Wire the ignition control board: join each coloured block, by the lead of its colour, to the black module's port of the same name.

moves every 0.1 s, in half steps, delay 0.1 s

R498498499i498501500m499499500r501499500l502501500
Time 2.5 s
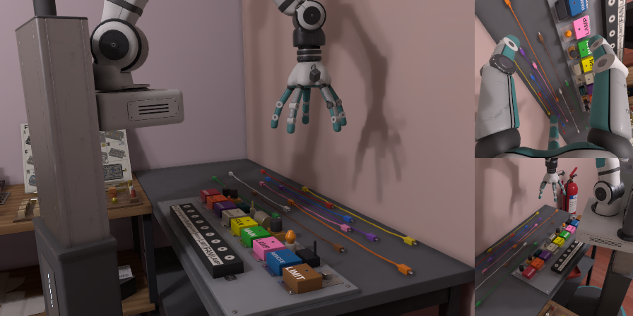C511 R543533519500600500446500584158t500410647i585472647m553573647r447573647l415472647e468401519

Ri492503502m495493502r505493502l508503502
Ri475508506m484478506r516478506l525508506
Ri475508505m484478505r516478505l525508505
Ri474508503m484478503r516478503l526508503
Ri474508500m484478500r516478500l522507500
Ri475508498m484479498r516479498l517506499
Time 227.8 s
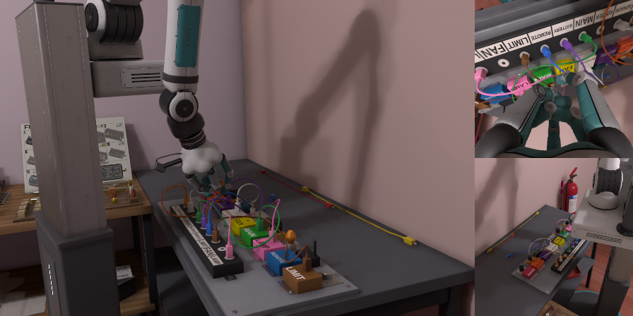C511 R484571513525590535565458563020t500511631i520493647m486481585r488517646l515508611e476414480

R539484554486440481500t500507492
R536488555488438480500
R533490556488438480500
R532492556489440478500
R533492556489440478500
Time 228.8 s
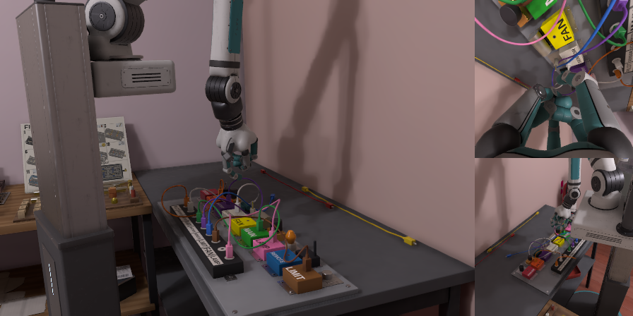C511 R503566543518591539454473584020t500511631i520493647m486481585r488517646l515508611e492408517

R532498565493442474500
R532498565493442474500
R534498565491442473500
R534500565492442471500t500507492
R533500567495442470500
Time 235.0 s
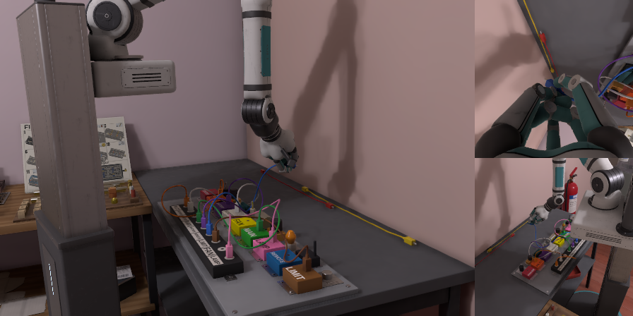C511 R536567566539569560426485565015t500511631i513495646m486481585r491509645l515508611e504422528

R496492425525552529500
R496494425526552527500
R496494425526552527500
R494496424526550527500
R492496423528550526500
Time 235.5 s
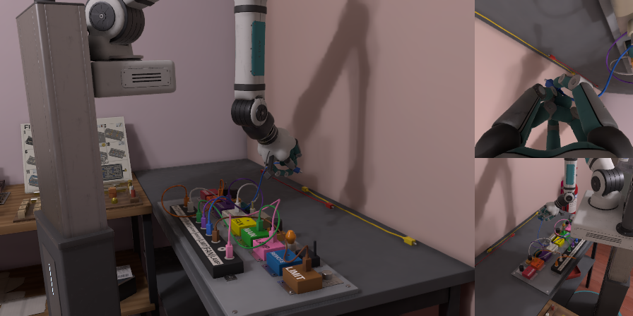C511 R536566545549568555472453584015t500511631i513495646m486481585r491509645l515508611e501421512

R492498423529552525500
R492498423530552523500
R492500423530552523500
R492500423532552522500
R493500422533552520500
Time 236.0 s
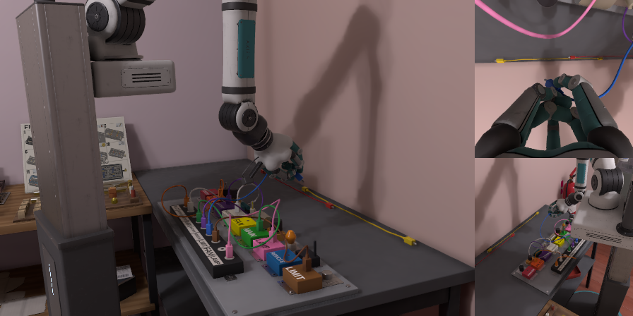C511 R535566524558566548523431568014t500511631i513495646m486481585r491509645l515508611e495422496

R491500421533552520500
R489502420534550518500
R487504419535550516500
R488504418536552517500
R484506410535552514500
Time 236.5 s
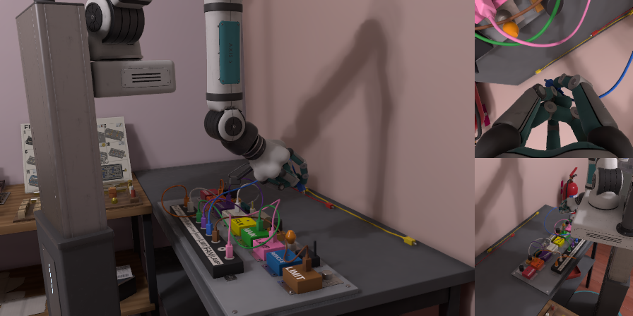C511 R533566502567563539559423524015t500511631i513495646m486481585r492509645l515508611e486425482

R477512407536552512500
R460532413534550512500
R448550425530544512500
R451564455522530509500
R467568480513516505500
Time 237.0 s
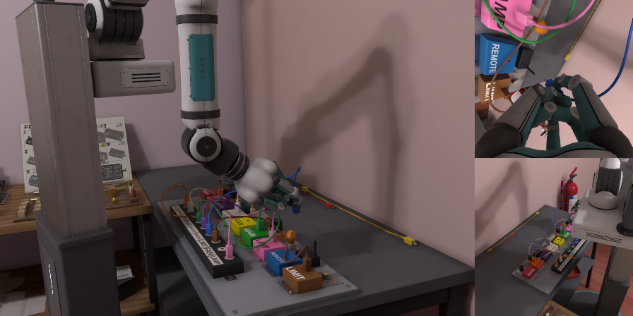C511 R525573478574562526567432470015t500511631i513495646m486481585r491509645l515508611e475433466

R484560498505506504500
R495542502501502503500
R499520504
R499506502
hold
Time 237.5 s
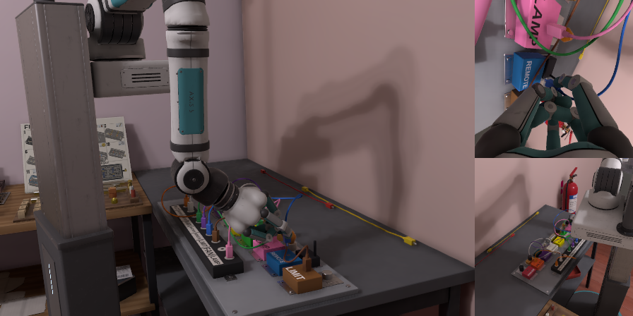C511 R520587476574562525566437460014t500511631i513495646m486481585r491509645l515508611e473446461

hold
hold
hold
R499498504
R500498506
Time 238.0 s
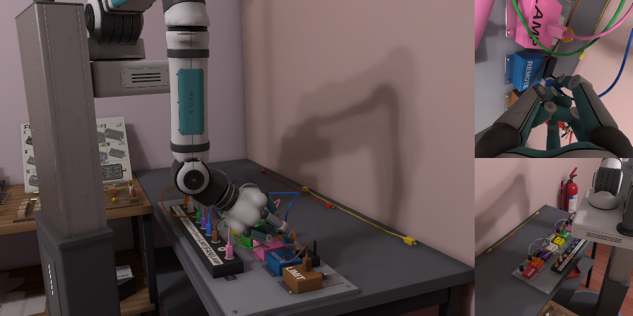C511 R520587475574562525566437460015t500511631i513495646m486481585r491509645l515508611e474446461

hold
hold
hold
hold
hold
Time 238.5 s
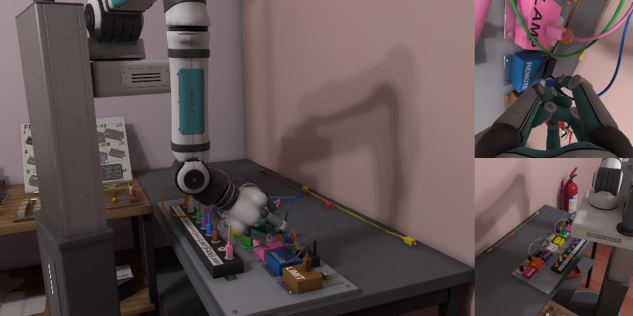C511 R521587476574562525566437460015t500511631i513495646m486481585r491509645l515508611e474446461

R507510505499500502500
R514522508498500506500
R510522506
R503516503
R497506503
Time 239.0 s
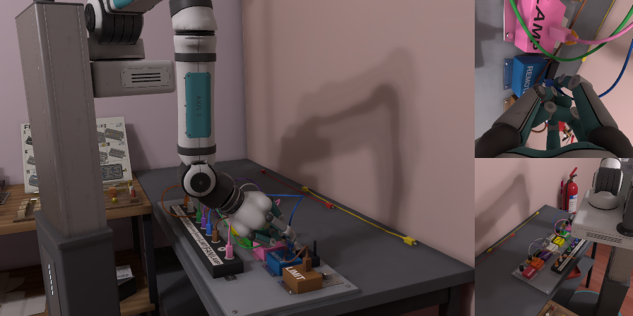C511 R523590477573564524568438461015t500511631i513495646m486481585r491509645l515508611e477448462

R493500501
R483498504
R474498507
R469498507
R469498507
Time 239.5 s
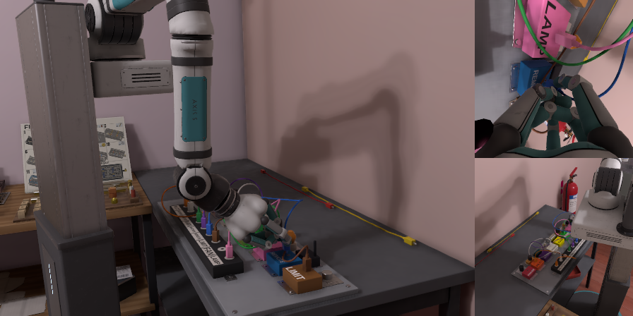C511 R519591477573564524568438461015t500511631i513495646m486481585r491509645l515508611e475449461

R469500507
R472498506
R488492504
R506484500
R527478498
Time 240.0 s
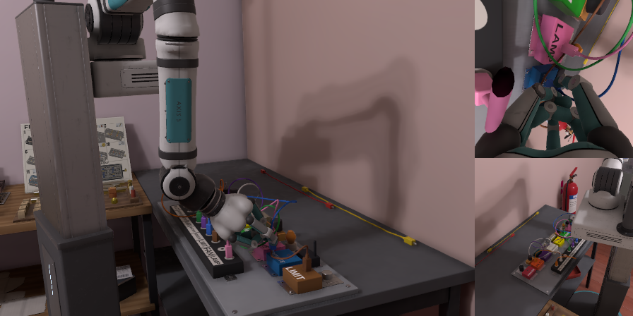C511 R513591478573564524568438461014t500511631i513495646m486481585r491509645l515508611e470449458

R541478495
R533488492
R519496490
R505498493
hold
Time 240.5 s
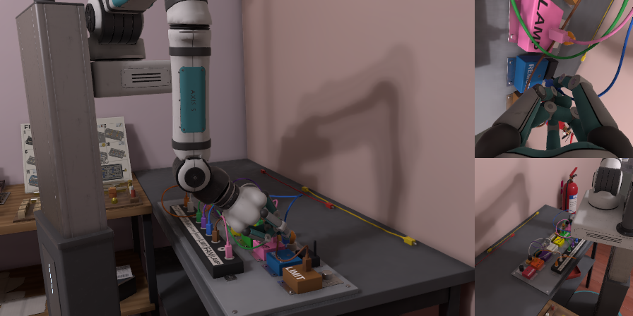C511 R520587476573565524568438461015t500511631i513495646m486481585r491509645l515508611e474445462

hold
hold
hold
hold
hold
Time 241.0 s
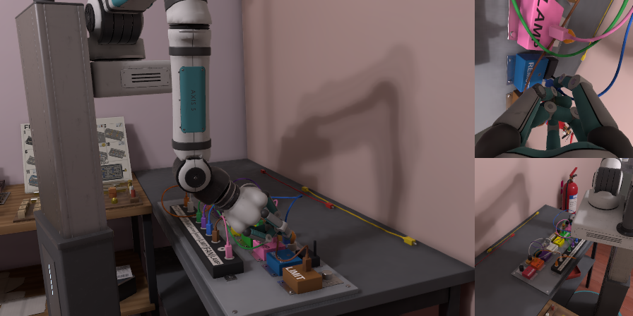C511 R520587476573564524568438461015t500511631i513495646m486481585r491509645l515508611e474445461

R499500502
R499504502
R499508504
R497508503
R497508503
R497510503
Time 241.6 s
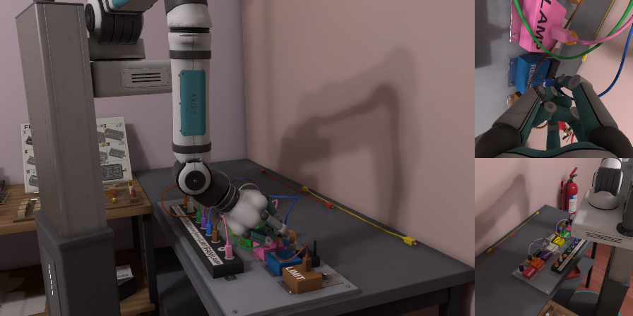C511 R520589476573564524568438461015t500511631i513495646m486481585r491509645l515508611e474447461

R499510504
R502508501
R506504500
R507504499
R506504500
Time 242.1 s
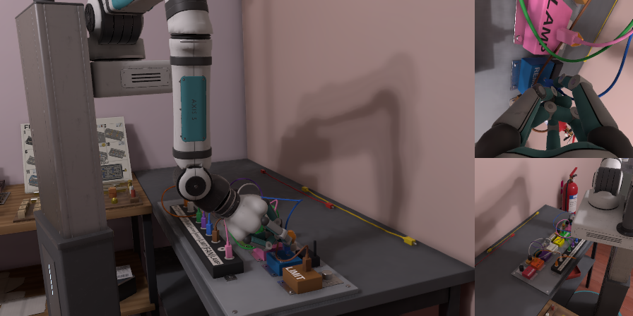C511 R520591476573564524568438461015t500511631i513495646m486481585r491509645l515508611e475449461

R502506501
R499506502499500502500
R497506503495500513500
R499506504492500525500
R503508503490500530500
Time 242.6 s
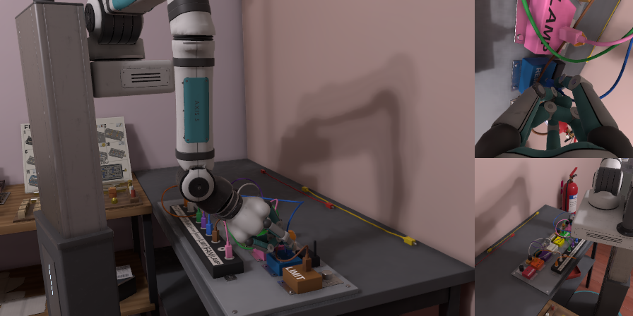C511 R521593476570567523570440462015t500511631i513496646m486481585r492509645l515508611e476449462

R503510503488500534500
R501510503488500534500
R500512504488500534500
R500514504490500535500
R500512504491500533500
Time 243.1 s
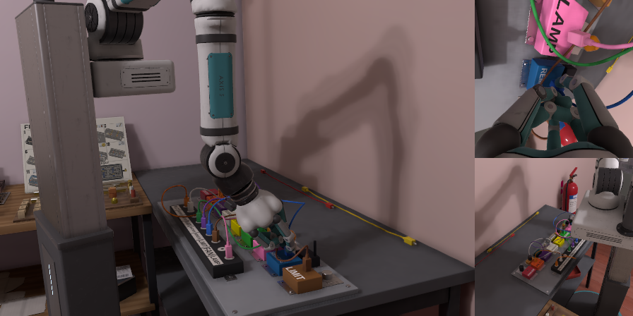C511 R521595475549586516585458467016t500512629i514497647m486481585r493511645l515508611e485440472

R499516504492500525500
R499520502495500513500
R500500500501500496500
hold
hold
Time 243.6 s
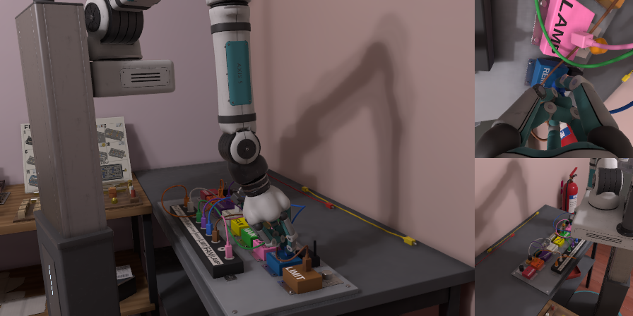C511 R521595475536592512590469468015t500512629i515496647m486482584r493510645l515508610e488436477

hold
R499502502
hold
R501502503
R505502504
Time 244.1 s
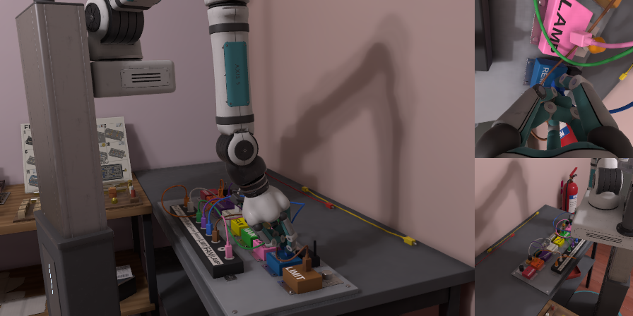C511 R521595475537592512589468468015t500512629i514496647m486481584r493510645l515508610e488436476

R507502505
R503498503
R501496503
hold
hold
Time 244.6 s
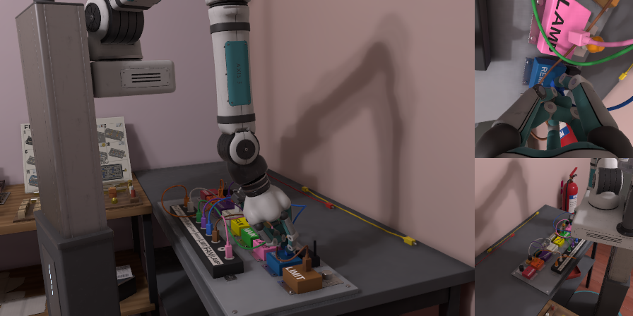C511 R521594475537592512589468468015t500512630i514495647m486481584r493509645l515508610e488436477

hold
R499498502t500506493i506498500r494509500
Ri509497500
Ri511497500r494509500
Ri507499500r495507500
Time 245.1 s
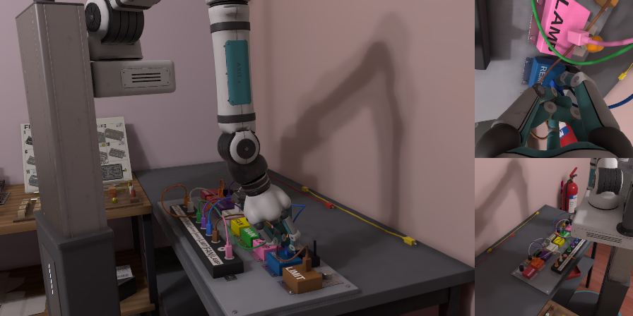C511 R521594475537592512589468468019t500511631i519493647m486481584r488515644l515508610e488435477

Ri500501500r499501501
Ri496501500r501499502
Ri496501500
Rt500507492r502498501
hold
